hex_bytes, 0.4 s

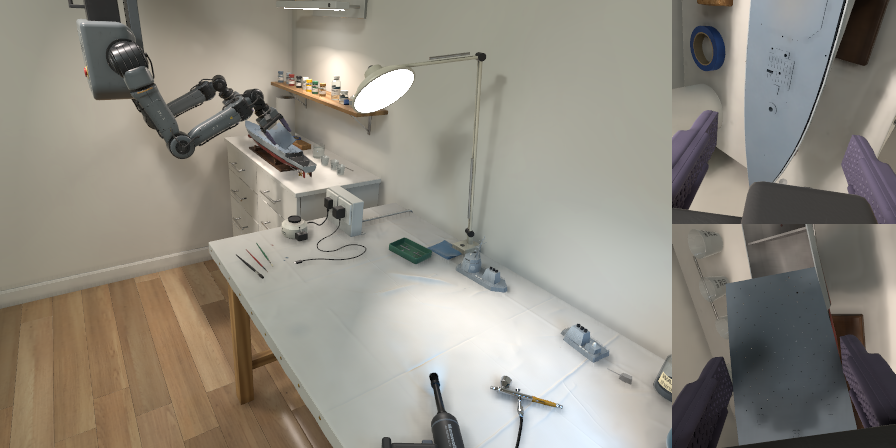R -225 494 1880, 52 81 27, -71 58 -41, 80. L -471 503 2292, 50 82 30, -71 58 -41, 94. Base. Camera 1496, 2 44 90, 100 -5 0

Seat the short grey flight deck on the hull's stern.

94B7DC87154F9CB7953117C976F8A85187FD7E9000801804800
